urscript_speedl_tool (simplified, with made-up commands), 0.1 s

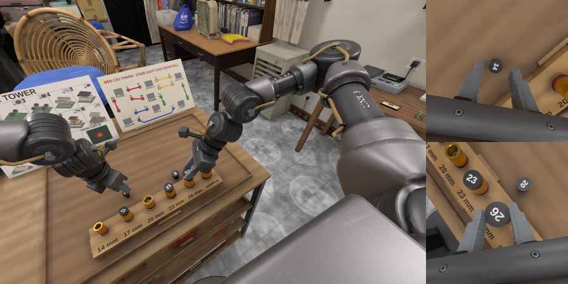R -82 475 338, -54 84 -8, -14 0 99, 33. L -308 521 304, 8 98 19, 93 0 -38, 35. Base. Camera 595, 0 71 71, 100 0 0

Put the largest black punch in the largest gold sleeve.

right: speedl(in_tool([-0.009, -0.001, 0.012, 0.00, 0.00, 0.00]), a=5)
right: rq_move(201)
left: speedl(in_tool([-0.004, -0.002, 0.020, 0.00, 0.00, 0.00]), a=5)
left: rq_move(173)
set_base([0.000, 0.000, 0.00])
